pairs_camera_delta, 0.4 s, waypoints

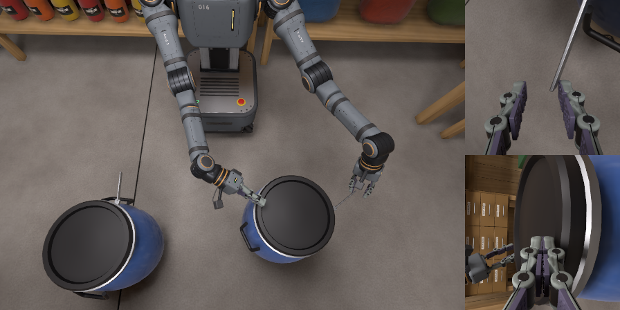R 94 157 824, 83 52 17, -40 35 85, 0. L 460 128 883, 13 68 72, -79 -37 50, 35. Camera 1334, 3 -38 -93

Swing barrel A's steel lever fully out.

R: position x=-5 y=-2 z=-7 rotation rx=+0.9 ry=-1.9 rz=+1.0 | L: position x=-5 y=-5 z=+5 rotation rx=-0.9 ry=-2.7 rz=-3.8 grip=-1
